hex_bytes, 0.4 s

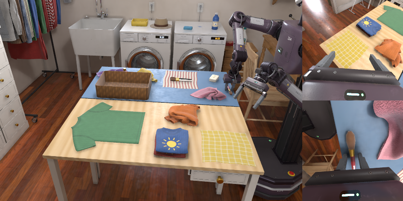R 563 854 1592, 1 97 26, -100 0 4, 34. L 482 662 1098, -58 71 -41, -58 0 81, 110. Base. Camera 870, 0 51 86, 100 0 0

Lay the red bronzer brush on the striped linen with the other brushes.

802800805800800800C31800800800800800800000800800800
